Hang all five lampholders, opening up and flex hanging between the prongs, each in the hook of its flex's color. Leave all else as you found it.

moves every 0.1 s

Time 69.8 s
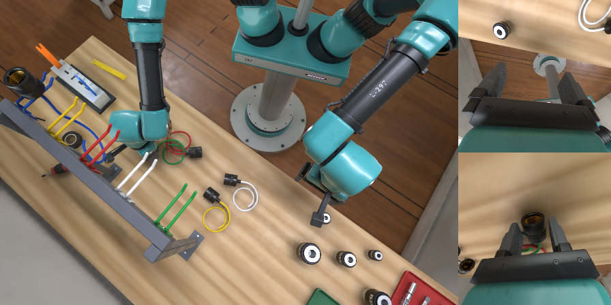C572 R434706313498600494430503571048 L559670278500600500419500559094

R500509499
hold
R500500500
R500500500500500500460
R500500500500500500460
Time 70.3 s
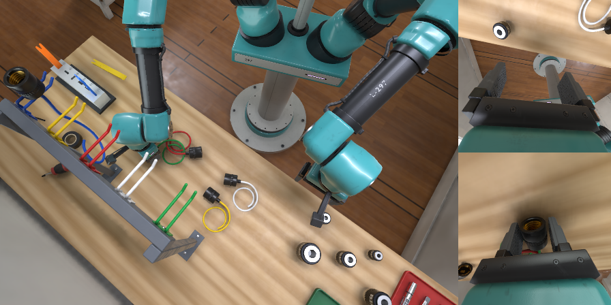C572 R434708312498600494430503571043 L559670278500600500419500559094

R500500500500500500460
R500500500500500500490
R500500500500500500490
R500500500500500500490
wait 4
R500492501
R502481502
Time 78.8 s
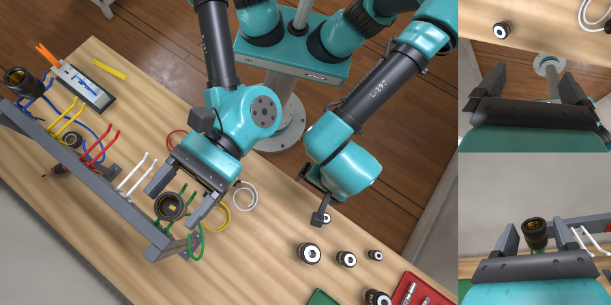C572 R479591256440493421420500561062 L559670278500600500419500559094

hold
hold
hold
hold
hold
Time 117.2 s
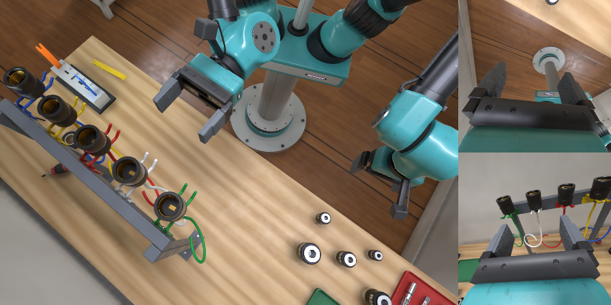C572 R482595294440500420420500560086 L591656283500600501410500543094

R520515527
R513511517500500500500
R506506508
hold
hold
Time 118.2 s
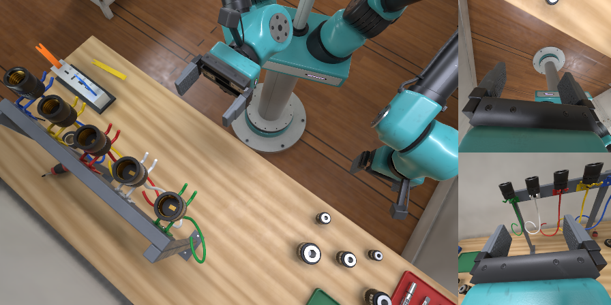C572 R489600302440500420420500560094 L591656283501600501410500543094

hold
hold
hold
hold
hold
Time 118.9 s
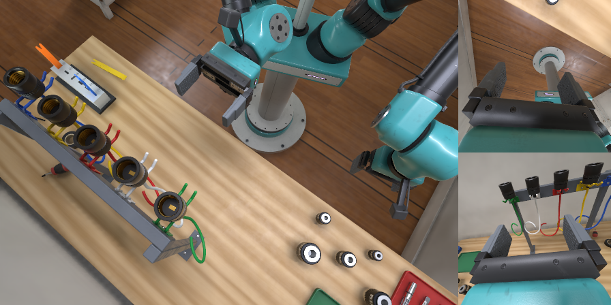C572 R489600302440500420420500560094 L591656283501600501410500543094

done
